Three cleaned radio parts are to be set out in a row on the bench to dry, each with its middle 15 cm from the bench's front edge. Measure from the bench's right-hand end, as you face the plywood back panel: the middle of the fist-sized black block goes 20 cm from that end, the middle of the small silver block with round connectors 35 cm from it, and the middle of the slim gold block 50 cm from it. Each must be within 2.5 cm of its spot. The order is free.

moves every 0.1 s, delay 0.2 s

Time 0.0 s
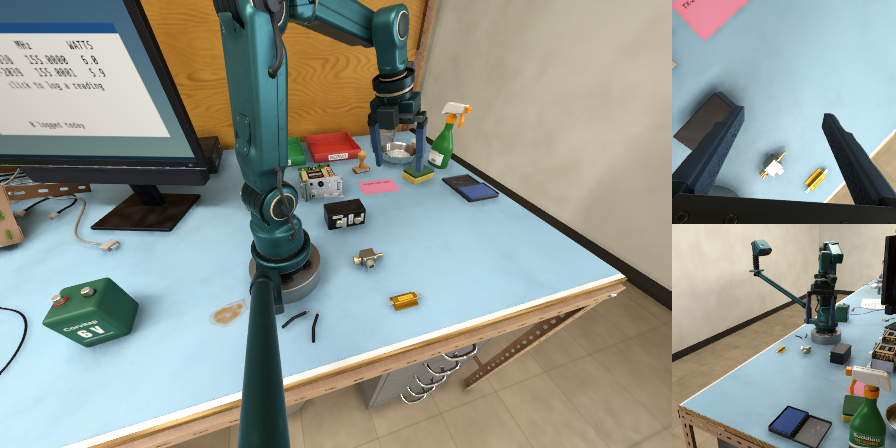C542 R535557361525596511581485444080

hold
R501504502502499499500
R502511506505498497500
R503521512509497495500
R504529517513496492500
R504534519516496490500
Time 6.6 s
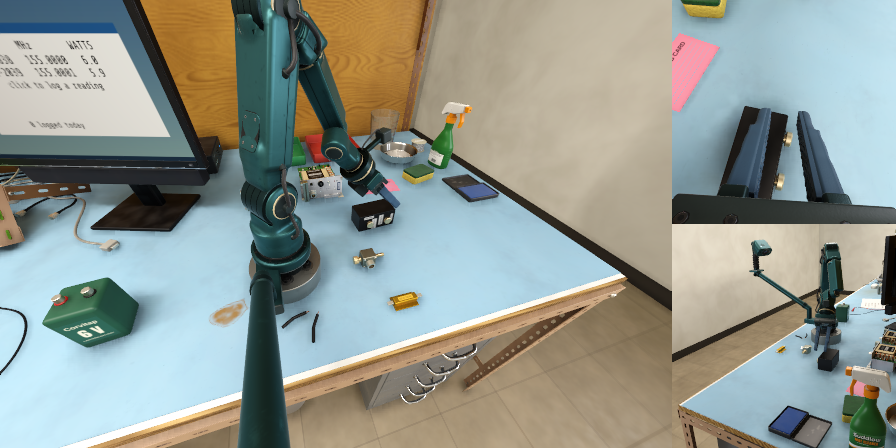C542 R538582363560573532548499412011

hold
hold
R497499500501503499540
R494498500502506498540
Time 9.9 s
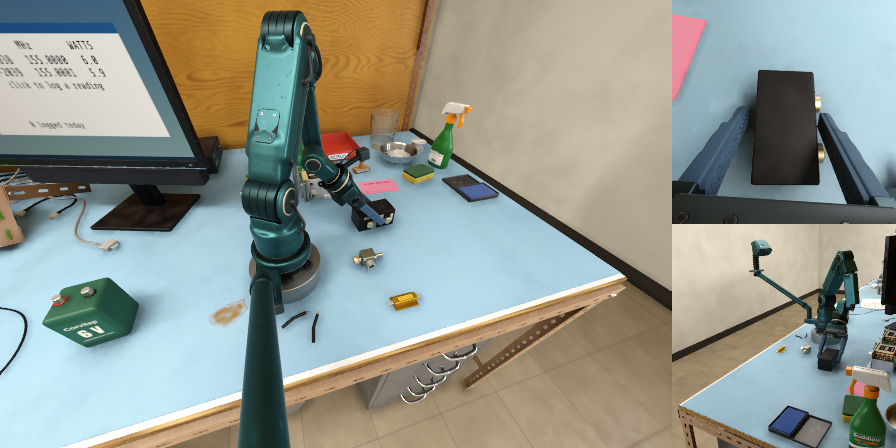C542 R528595367565574519528500404057

R499499501500500500490
R497493500500500500490
R494486499
R491477497
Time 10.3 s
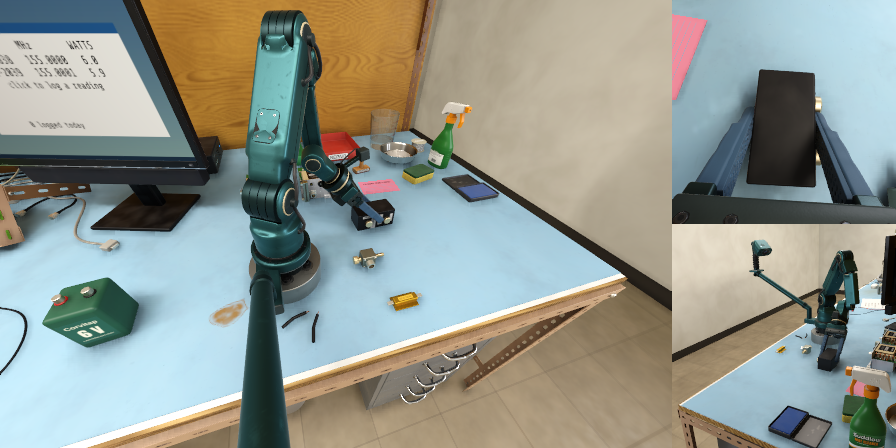C542 R527594367565574519528500404055

R490474496
R491479497
hold
hold
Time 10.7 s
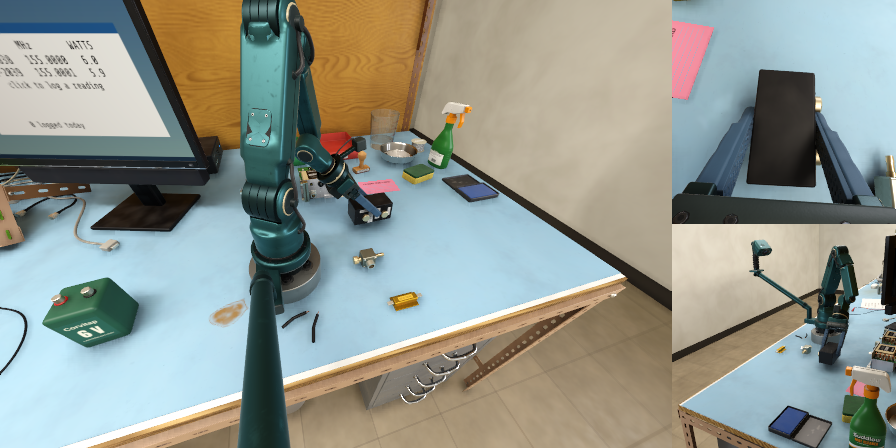C542 R524587366565574519528500404055

hold
R500498500
hold
hold
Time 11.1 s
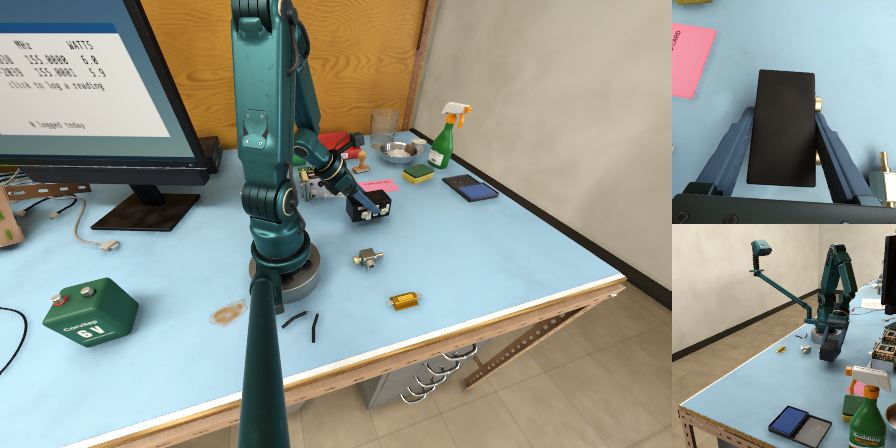C542 R524586366564574519528500404055

hold
R510497498500504499500
R522494496500508499500
R540491492500513499500
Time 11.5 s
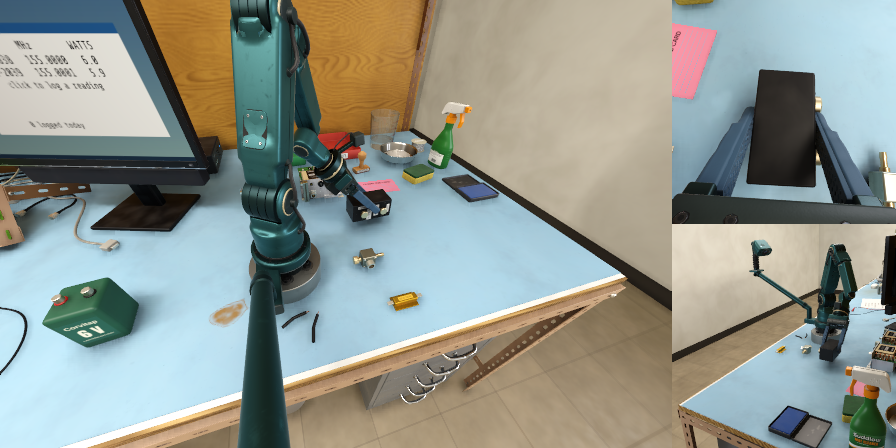C542 R525586365565574519527500404055

R553490489499516500500
R564490486499517500500
R570490484500516500500
R573492482500514500500
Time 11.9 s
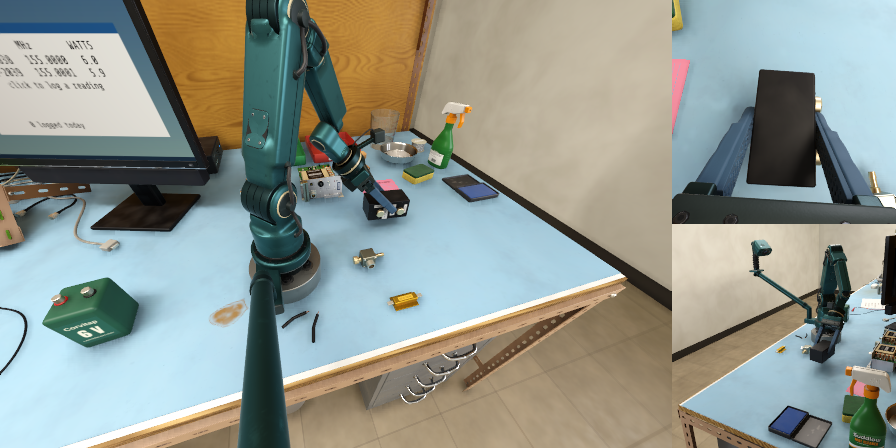C542 R537584363567574509514499401055

R575493480500513499500
R575494479500511499500
R575495478501509499500
R574498477501506499500
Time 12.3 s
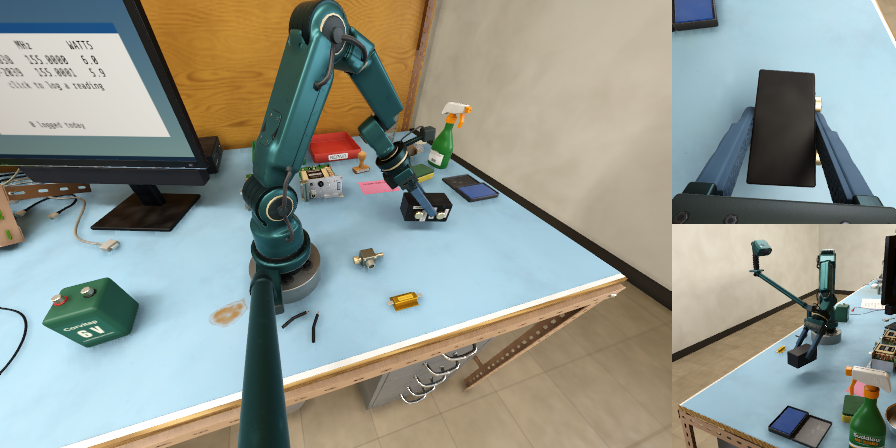C542 R565582356567575496495499400055

R573500477500504499500
R570505476500502499500
R566511477
R552519482501500498500
